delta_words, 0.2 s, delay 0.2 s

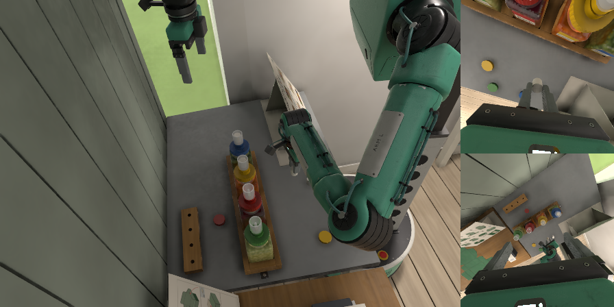R -146 450 691, 0 100 0, 23 0 97, 110. L 104 887 685, 0 100 0, -30 0 95, 22. Base. Camera 1062, -10 75 65, 99 13 0

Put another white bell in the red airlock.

R right 0 L left 75 up 60 near 49 tipaway 0 close 6 B500500500
